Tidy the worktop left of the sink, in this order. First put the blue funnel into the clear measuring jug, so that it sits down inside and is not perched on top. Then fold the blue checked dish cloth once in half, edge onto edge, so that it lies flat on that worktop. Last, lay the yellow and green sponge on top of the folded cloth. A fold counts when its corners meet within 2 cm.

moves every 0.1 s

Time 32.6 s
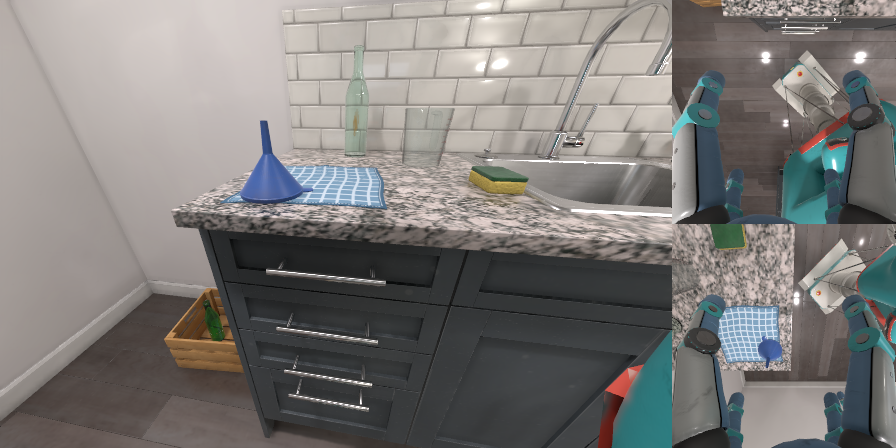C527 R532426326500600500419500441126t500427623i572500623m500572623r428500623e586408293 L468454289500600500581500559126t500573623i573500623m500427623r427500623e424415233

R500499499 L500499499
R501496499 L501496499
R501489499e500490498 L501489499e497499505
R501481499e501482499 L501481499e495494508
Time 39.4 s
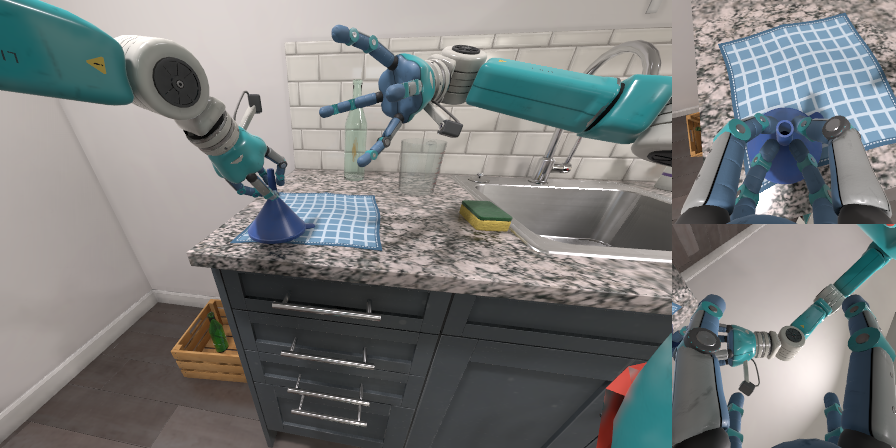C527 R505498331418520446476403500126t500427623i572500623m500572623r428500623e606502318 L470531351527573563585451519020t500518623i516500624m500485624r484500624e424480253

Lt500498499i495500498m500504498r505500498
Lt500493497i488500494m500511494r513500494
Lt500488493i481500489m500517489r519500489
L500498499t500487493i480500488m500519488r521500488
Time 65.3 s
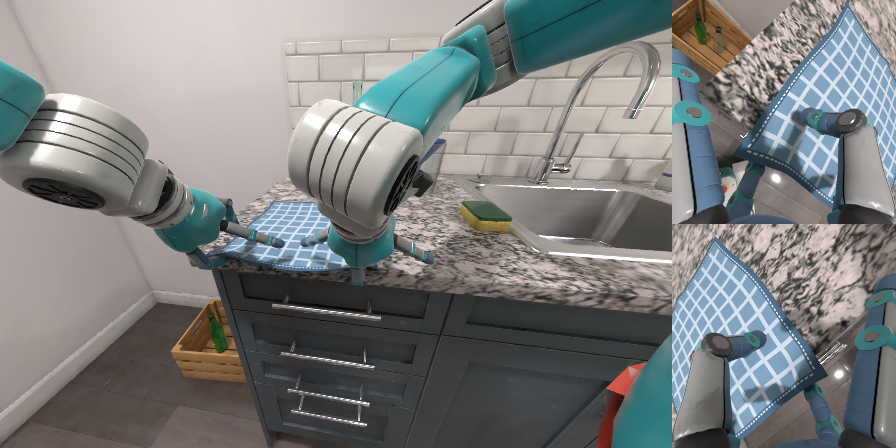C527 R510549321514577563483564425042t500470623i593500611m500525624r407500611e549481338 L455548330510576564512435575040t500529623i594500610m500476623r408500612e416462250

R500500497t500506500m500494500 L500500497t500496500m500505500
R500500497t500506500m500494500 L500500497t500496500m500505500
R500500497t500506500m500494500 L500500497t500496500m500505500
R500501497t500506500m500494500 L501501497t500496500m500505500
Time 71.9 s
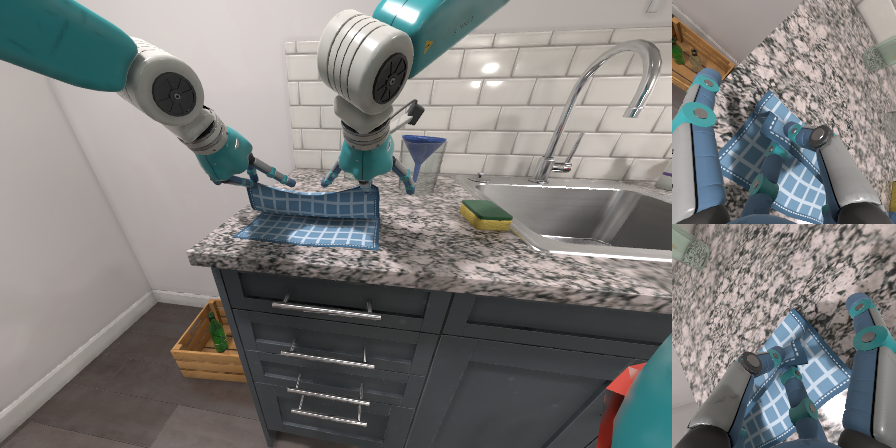C527 R514531348515577562483564425000t500493625i575500622m500503627r419500620e564452337 L459531357514571569511430571000t500509624i575500622m500497626r419500620e430468255

R500508494 L500507494498500501500
R500515489 L499514491497499501500
R499521486 L498520488496499502500
R499524484e482517503 L498523485496499501500
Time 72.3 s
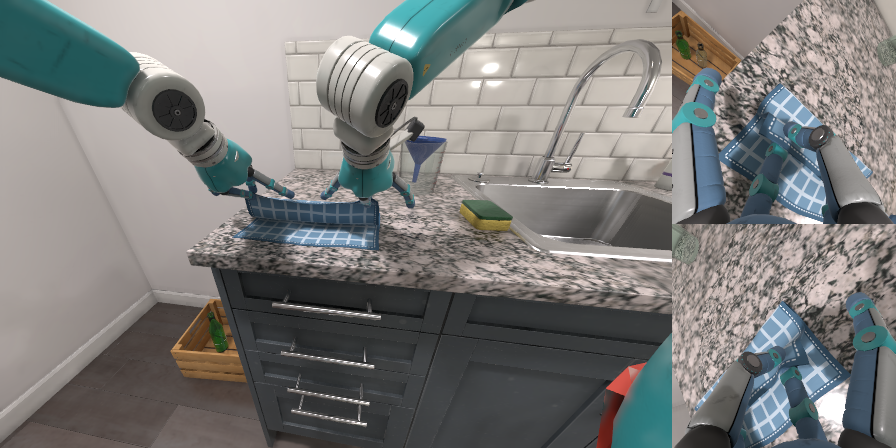C527 R514538344515577562483564425000t500493625i575500622m500503627r419500620e560456338 L459537354512574566511433574000t500509624i575500622m500497626r419500620e430469255

R499524484501500500500 L498523485497499501500
R499521486 L499520487498500501500
R499517488 L500517488
R499511491 L499511491
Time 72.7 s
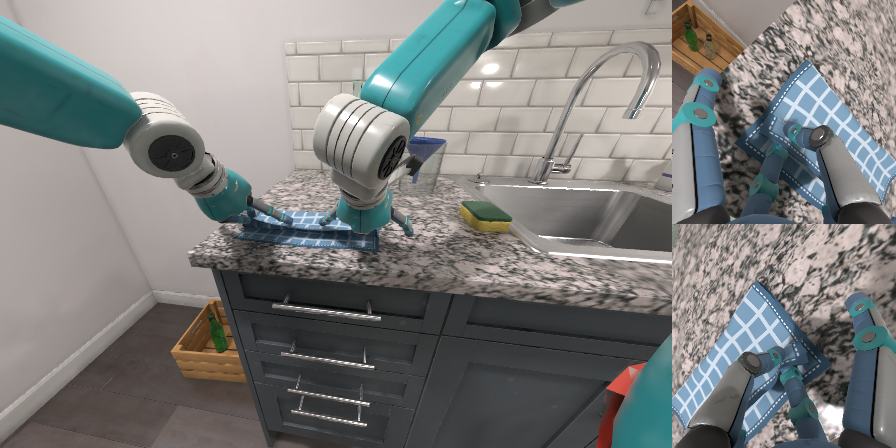C527 R513548338515576563483565426000t500493625i575500622m500503627r419500620e554465339 L458547348511577563512436576000t500509624i575500622m500497626r419500620e429471255

R500506494 L499506494
R501502497 L500502497
hold
hold
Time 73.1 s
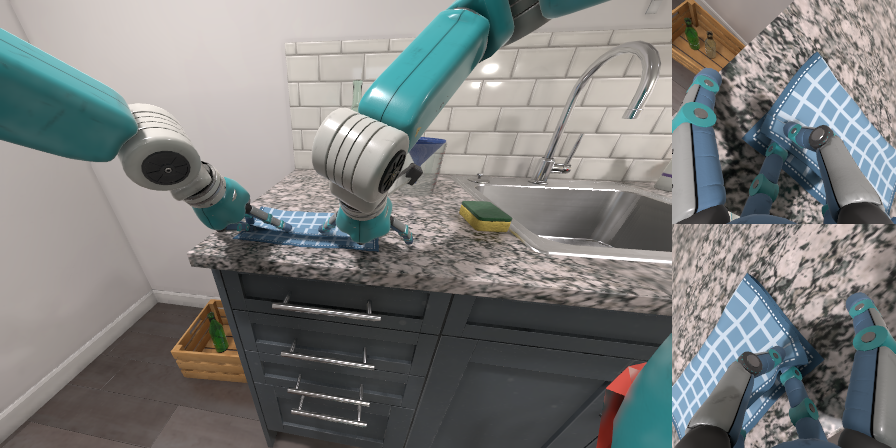C527 R513550337515576563483565426000t500493625i575500622m500503627r419500620e552467339 L457549347511577563512436576000t500509624i575500622m500497626r419500620e428471255

R500498499t500530476i501500500m500455459 L501498499t500471477m500544460
R500497499t500522483i505500498m500465473r494500496 L501497499t500478484i505500498m500534473r494500496
Rt500506493i512500494m500488489r488500491 L500496500t500494494i514500492m500511490r488500491
R501497500t500494498i516500491m500510496r490500493 L500496500t500506498i516500491m500489496r489500493
R501496500t500492499m500514496r486500489 Lt500507500i514500491m500485497r486500489
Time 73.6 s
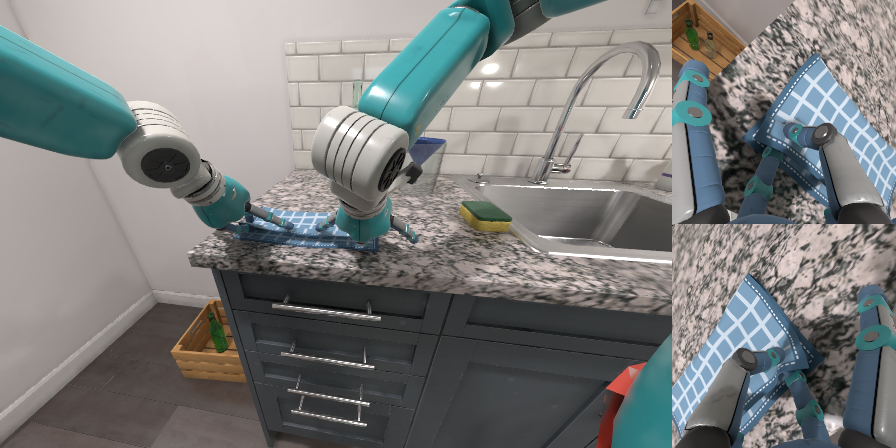C527 R513550337515576563483565426000t500492623i583500618m500504626r414500617e552466339 L457549347511577563512436576000t500509623i584500618m500497626r414500617e428471255

R500496499t500490501i510500492m500514496 L501496499t500509501i510500493m500484497r491500493
R500495497t500495501m500509500r494500495 L501495497t500504501m500491500
R500494494t500499500m500503501r498500498 L500494495t500501500m500498501
R499494489t500501500 L499493490t500499500
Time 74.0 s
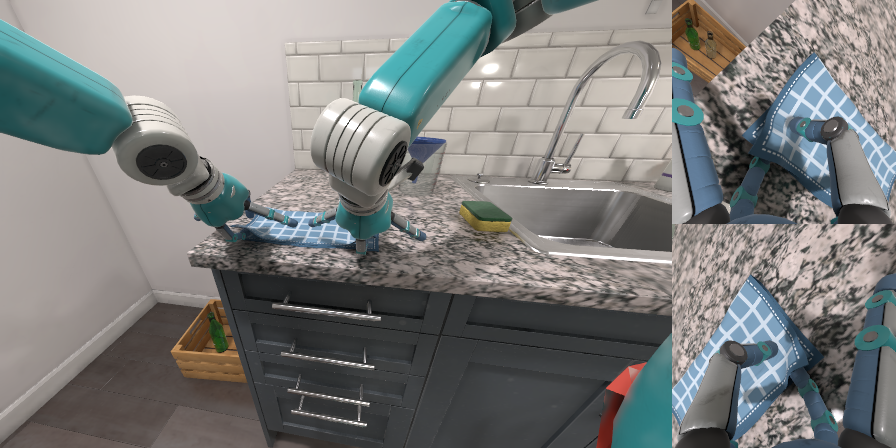C527 R513548336515576563483564426020t500483623i593500612m500517622r404500609e552465339 L457548346511577563512436576021t500517623i596500609m500483623r404500609e427469255

R498492484m500499501 L498491484e496476498
R497484479r498500498 L497484478e491469495
R497477476m500499500e486489497 L497476475
R497475480 L498474479
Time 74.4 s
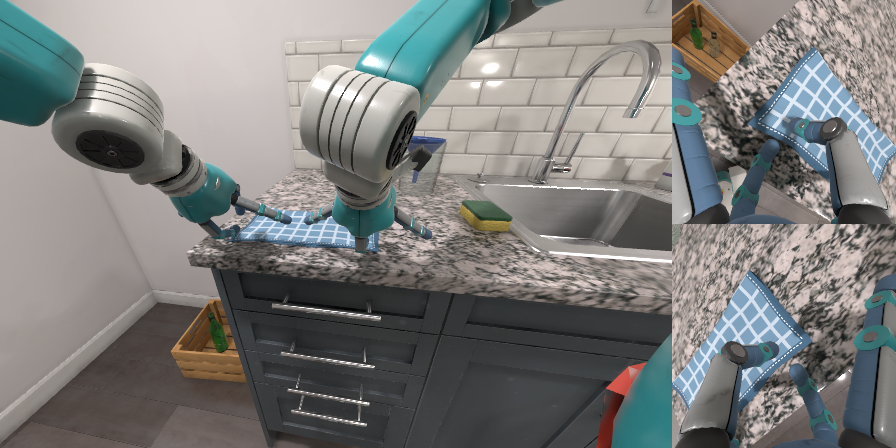C527 R511542328515576563483565426019t500484623i593500612m500516623r405500610e548463338 L456541338510577563512436576018t500516623i596500608m500484623r404500609e423457252

R499478486 L499478486
R501487493 L500487494
R501495498
hold
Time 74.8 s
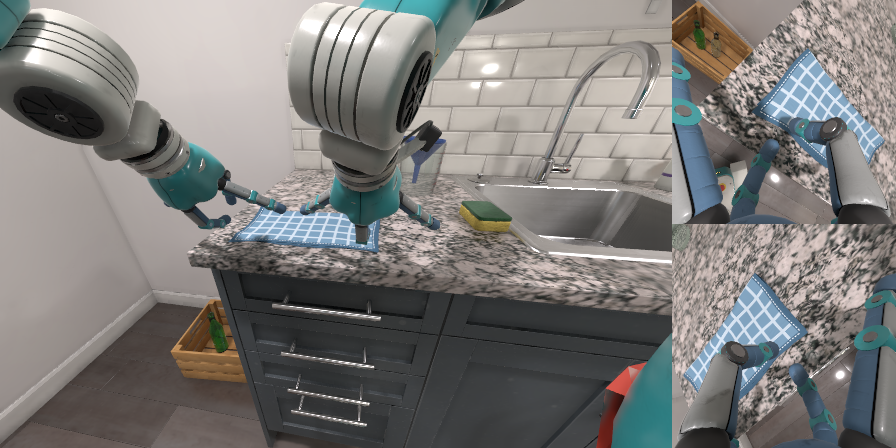C527 R511536325515576563483564426018t500484623i593500612m500516623r405500610e546460338 L456536335510577563512436576018t500516623i596500608m500484623r404500609e420451250

L500499499
hold
R501498500t500496500m500504500 L500498499t500504500m500496500
R504498502499502502500t500487500m500512500 L498495498t500513500m500488500
